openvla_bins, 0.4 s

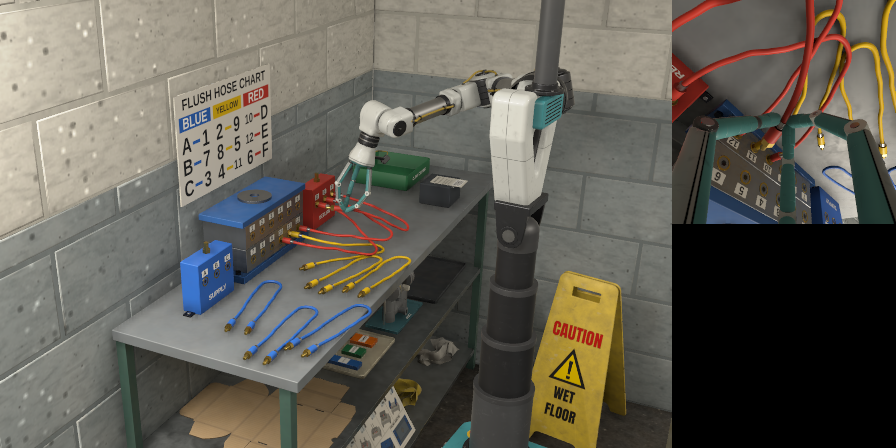R 27 -48 2469, -31 90 30, -2 31 -95, 5, tips 0 -11 198, 6 6 197, -1 7 195. Base. Camera 1027, 1 -93 -38

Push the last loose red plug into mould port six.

86 132 134 121 179 160 66 128 133 125 123 125 123 134 125 123 128 128 128
